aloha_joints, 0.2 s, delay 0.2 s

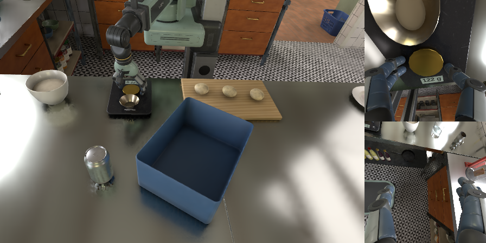R joints -2 114 37 36 -94 5, 528 -8 1221, 24 60 -76, 95 1 31, 126, tips 0 -75 146, 12 74 147, -12 74 147. L joints 67 84 15 -1 -95 96, 199 525 936, -9 -17 -98, 95 -31 -4, 79, tips 0 49 145, 12 -48 147, -12 -48 147. Torso joints 715. Camera 108 1278 1523, -13 -68 -72, -99 9 9
[1.163, 1.459, 0.015, -0.017, -1.654, 1.668, 0.63, 0.000, 0.049, 0.145, 0.012, -0.048, 0.147, -0.012, -0.048, 0.147, -0.036, 1.983, 0.037, 0.631, -1.633, 0.081, 1.00, 0.000, -0.075, 0.146, 0.012, 0.074, 0.147, -0.012, 0.074, 0.147, 0.715]

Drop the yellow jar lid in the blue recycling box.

[1.161, 1.459, 0.015, -0.018, -1.654, 1.669, 0.51, 0.000, 0.042, 0.145, 0.012, -0.039, 0.147, -0.012, -0.039, 0.147, -0.036, 1.983, 0.037, 0.631, -1.633, 0.081, 1.00, 0.000, -0.075, 0.146, 0.012, 0.074, 0.147, -0.012, 0.074, 0.147, 0.715]
